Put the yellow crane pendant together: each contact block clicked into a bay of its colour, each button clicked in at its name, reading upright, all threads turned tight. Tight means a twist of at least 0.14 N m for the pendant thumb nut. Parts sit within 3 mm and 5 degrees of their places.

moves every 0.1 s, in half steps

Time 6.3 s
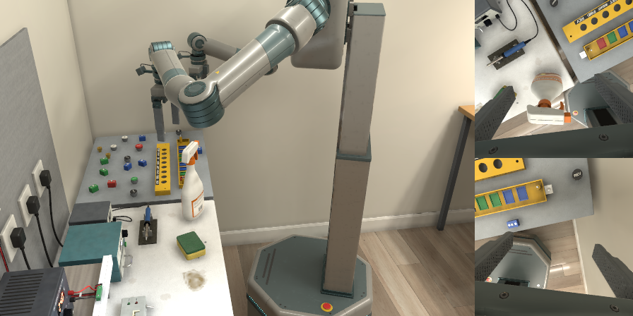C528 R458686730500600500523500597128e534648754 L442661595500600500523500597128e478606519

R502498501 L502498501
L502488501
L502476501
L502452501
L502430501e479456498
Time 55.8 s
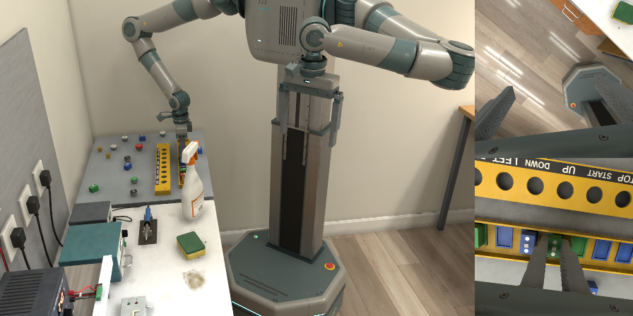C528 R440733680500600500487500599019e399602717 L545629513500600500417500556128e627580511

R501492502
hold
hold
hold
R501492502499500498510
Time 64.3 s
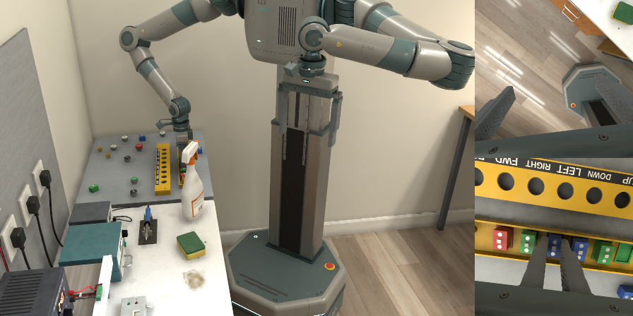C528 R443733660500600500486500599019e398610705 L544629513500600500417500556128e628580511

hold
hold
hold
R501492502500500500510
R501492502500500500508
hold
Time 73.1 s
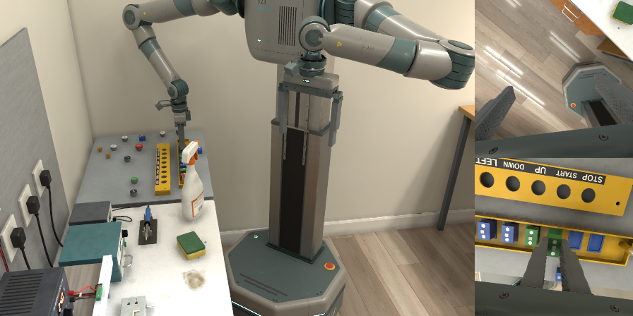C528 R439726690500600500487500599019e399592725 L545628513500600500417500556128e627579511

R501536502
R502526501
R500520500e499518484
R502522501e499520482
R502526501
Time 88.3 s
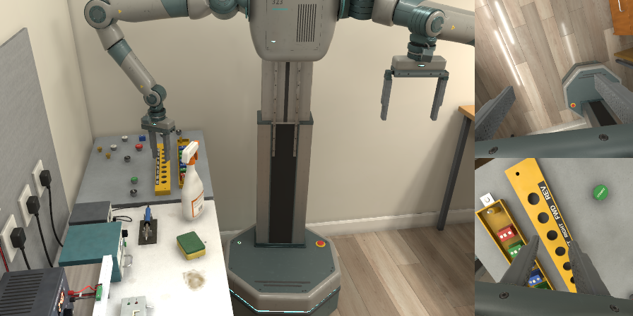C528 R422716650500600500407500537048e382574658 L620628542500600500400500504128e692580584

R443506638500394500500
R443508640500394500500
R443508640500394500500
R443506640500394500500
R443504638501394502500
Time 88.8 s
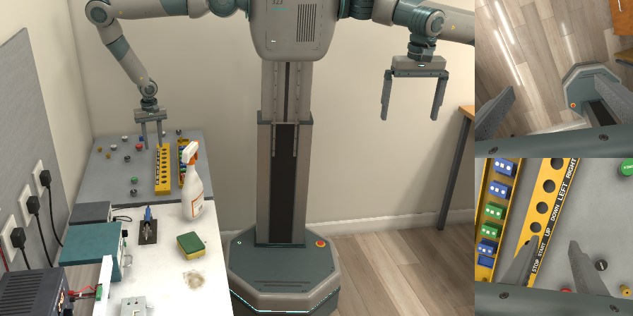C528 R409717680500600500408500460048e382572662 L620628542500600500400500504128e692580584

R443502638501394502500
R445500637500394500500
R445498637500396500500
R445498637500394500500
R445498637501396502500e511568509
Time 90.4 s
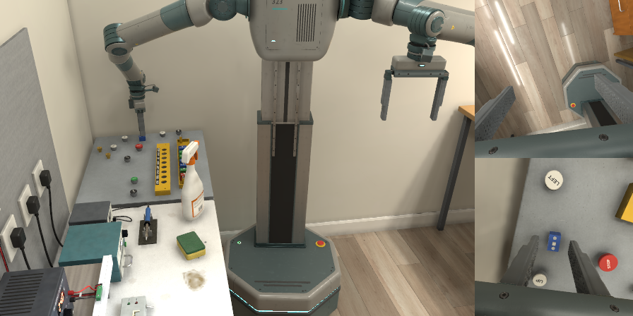C528 R387727733500600500527500404048e389601672 L620628542500600500400500504128e692580584

R498518501500500500485
R496534499e509518510
R496542499500502500500e511522516
R498532501
R500518500
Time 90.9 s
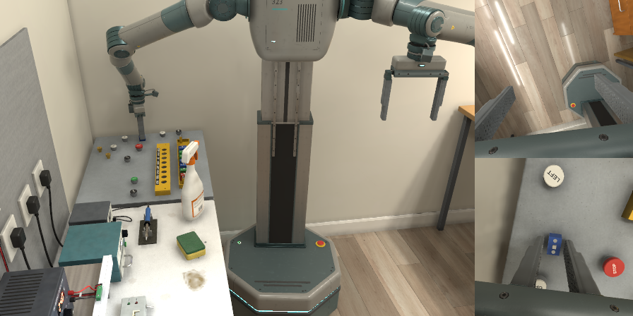C528 R386733733500600500526500404033e391605674 L620628542500600500400500504128e692580584

R501506502500500500500
hold
hold
hold
R502500501500500500467
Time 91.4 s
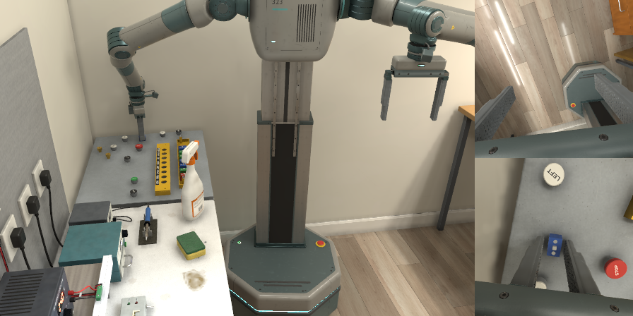C528 R386734733500600500526500404033e391605675 L620628542500600500400500504128e692580584

hold
hold
hold
R500494500
R500470500
R504442501
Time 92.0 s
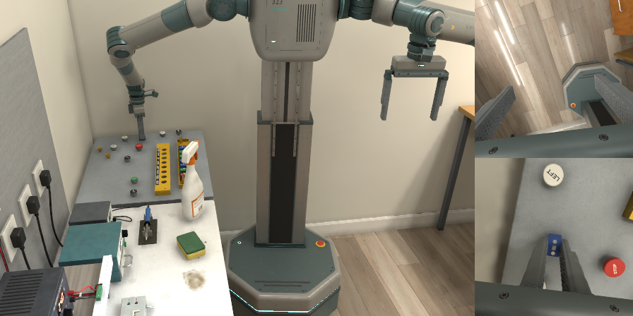C528 R386731733500600500526500404019e391604674 L620628542500600500400500504128e692580584

R519422494500502500500
R539420484
R571444471500506500500
R596470459499508498500
R619492450499510498500
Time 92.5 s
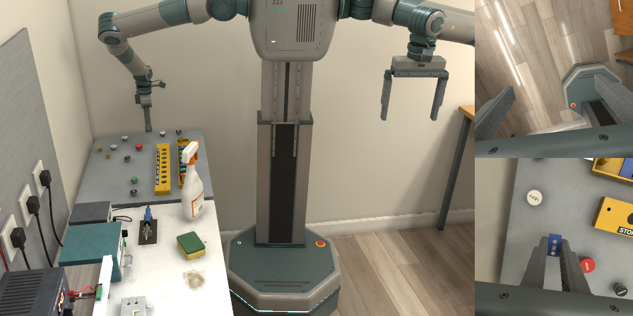C528 R398719727499600500523501403019e386591670 L620629542500600500400500504128e692580584

R626498446498510499500
R632500444498510499500
R632500444499510498500
R626500446500510500500e507530489
R619500450500508500500
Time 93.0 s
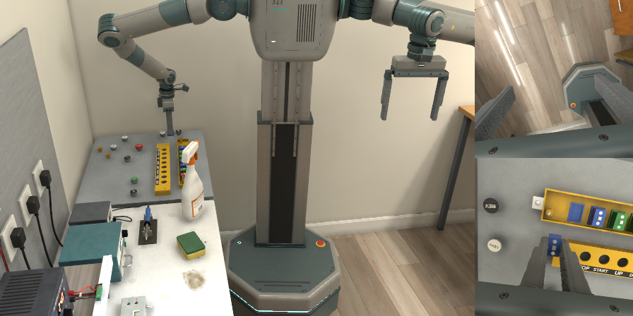C528 R423719716500600500516500401019e386592669 L620628542500600500400500504128e692580584

R594510460500508500500
R569520471
R539520484
hold
hold
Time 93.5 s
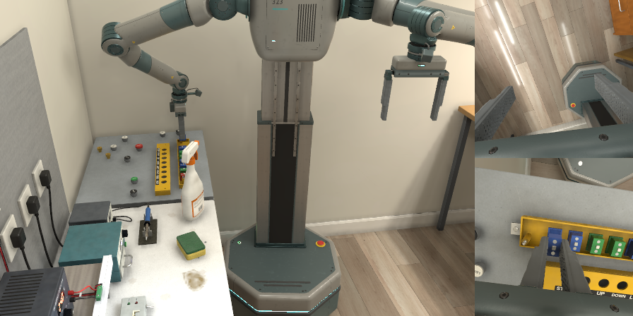C528 R437722710500600500513500401019e388600668 L620628542500600500400500504128e692580584

hold
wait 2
R498518501
R496536499
R496546499
R496542501
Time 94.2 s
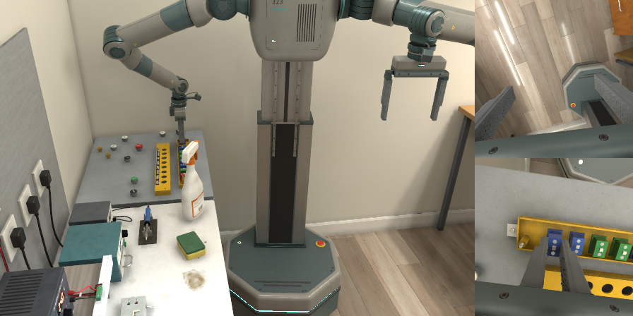C528 R436728710500600500513500401019e389603668 L620628542500600500400500504128e692580584

R499530502
R500522500
R502522501
R502526501
R501528502
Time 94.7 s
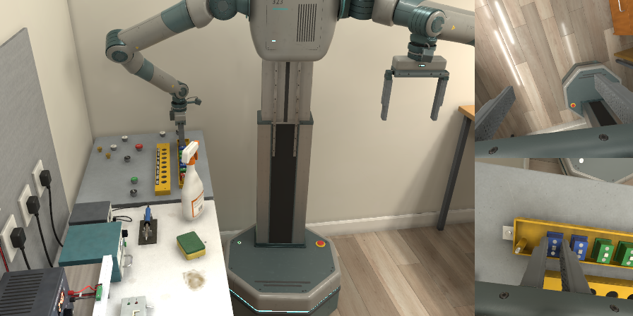C528 R436732709500600500513500401019e391607668 L621629542500600500400500504128e692580584

R501534502500500500500
R501536502
hold
hold
hold
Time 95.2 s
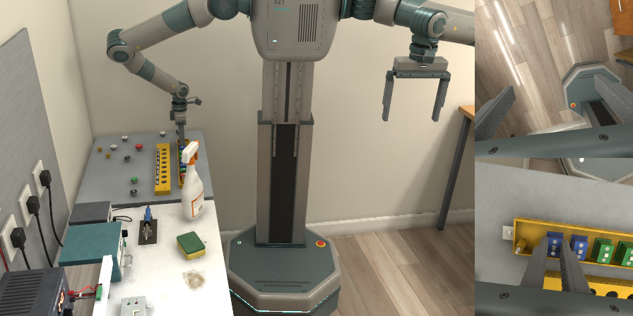C528 R436732709499600500513500401019e391607669 L621629542500600500400500504128e692580584

hold
R501524502
R501512502
R501502502
R501496502
R501494502
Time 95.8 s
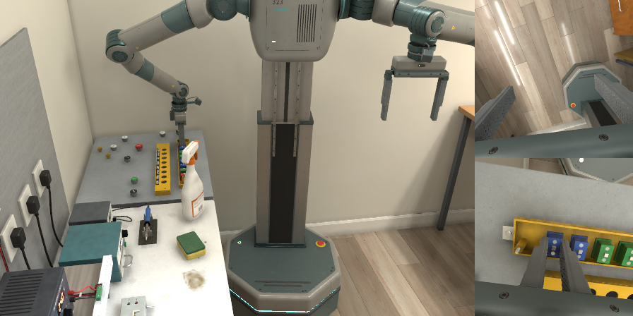C528 R436732709499600500513500401019e391607669 L620628542500600500400500504128e692580584

hold
hold
R501494502499500498510
R501494502499500498508
hold
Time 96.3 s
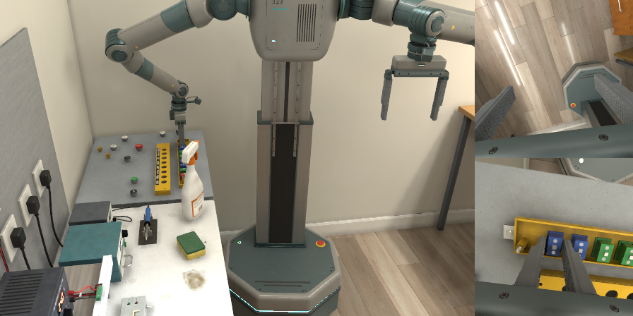C528 R436732710500600500513500401027e391606669 L620628542500600500400500504128e692579584

R502498501
R502496501
R501472502
R499446498500502500500
R496428487500516500500
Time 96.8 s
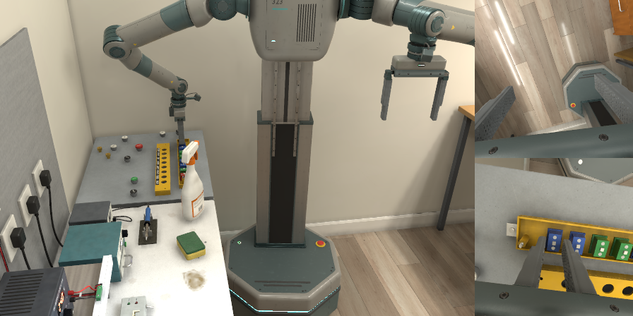C528 R436726709500600500512500401027e390603669 L620628542500600500400500504128e692580584

R490428467500532500540
R480448439500560500540
R473474414500582500540
R467492395498602501526
R464498386498610501500
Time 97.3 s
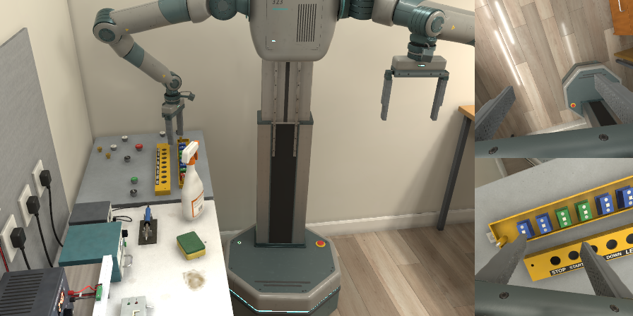C528 R431718693500600500460500408086e385587665 L620628542500600500400500504128e692580584

R463498384498614501500
R463500384499614498500
R465500387499610498500
R465500396500602500500
R473506416498582501500
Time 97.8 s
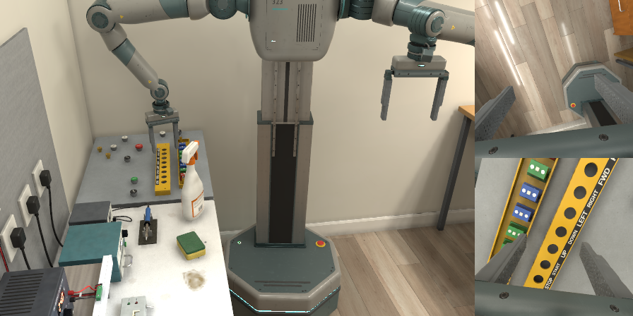C528 R423718669500600501406500467086e383577661 L620628542500600500400500504128e692580584

R480512439498560501500
R490512467498534501500
hold
R501500498500504500500
hold
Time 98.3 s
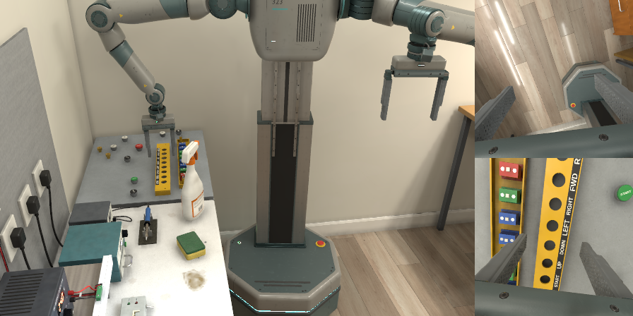C528 R421720663500600500401500488086e383577660 L620628542500600500400500504128e692580584

hold
hold
R501526504500498500485
R501552504
R501570504e510566491
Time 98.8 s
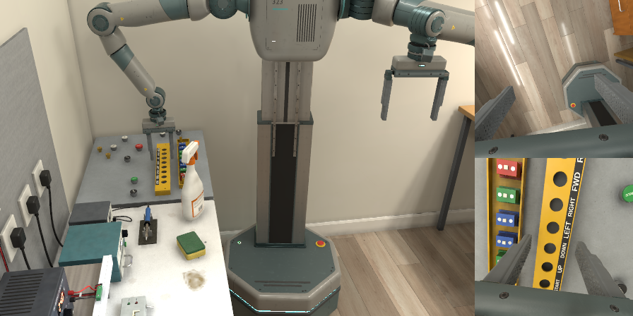C528 R421725663500600500401500487071e383580660 L621629542500600500400500504128e692580584

R499568504e511564488
R499554502
R501538502
hold
R502506501
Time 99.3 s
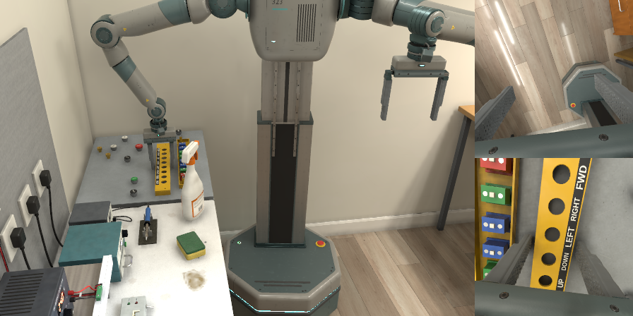C528 R421734663500600500401500487071e385590658 L620628542500600500400500504128e692580584

hold
hold
R501500502500500500460
R501500502500500500460
R501500502500500500460
R501498502500500500490
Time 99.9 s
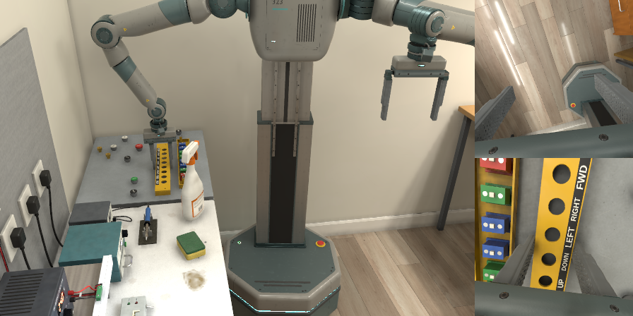C528 R421735663500600500401500487058e385590658 L620628542500600500400500504128e692580584

R501486502500500500490
R501464502500500500490
R501438502
R502420501
R502422501498494501500
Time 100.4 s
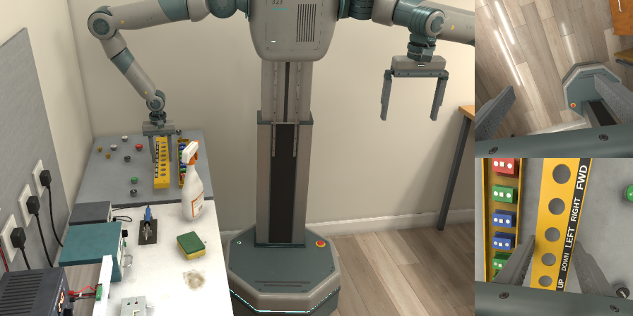C528 R421724663500600500401500487058e383583659 L620628542500600500400500504128e692580584

R503442503498482501500
R504468505500462500500
R505486509500442500500
R505494511500426500500
R506498513500418500500
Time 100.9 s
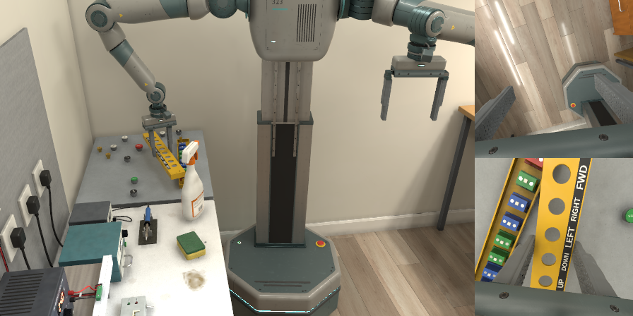C528 R421719664500600500412500452058e382576660 L620628542500600500400500504128e692580584

R508498512500414500500
R508498512500412500500
R508498512500412500500
R508498512500412500500
R508498512500412500500
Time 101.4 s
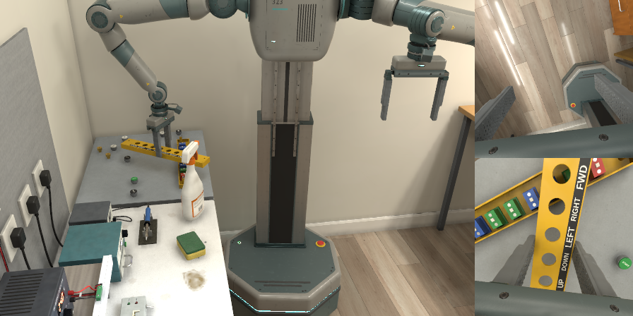C528 R423719666500600500461500408058e383577660 L620628542500600500400500504128e692580584

R508498512500410500500
R505498511500410500500
R505498511500410500500
R505498511500412500500
R508498512500412500500
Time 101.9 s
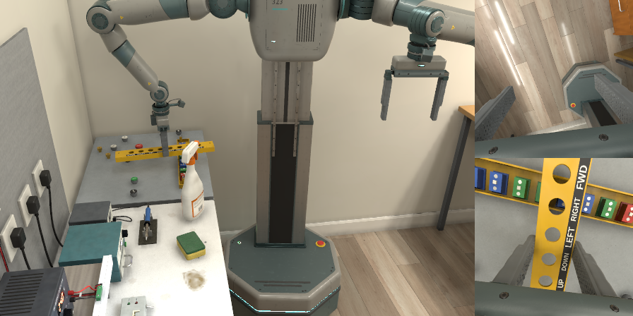C528 R424719668500600500527500404058e383578660 L620628542500600500400500504128e692580584

R508498512498410501500
R508498512498410501500
R506498513500410500500
R508498512500412500500
R507498510500410500500
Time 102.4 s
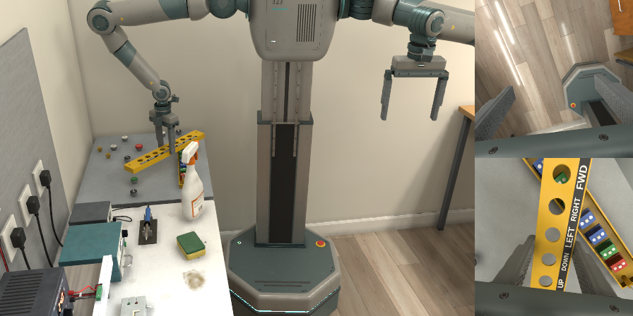C528 R425719671500600500582500442058e383579661 L620628542500600500400500504128e692580584

R507498510500410500500
R507498510500412500500
R507498510500416500500
R507498510500428500500
R505498509500444500500
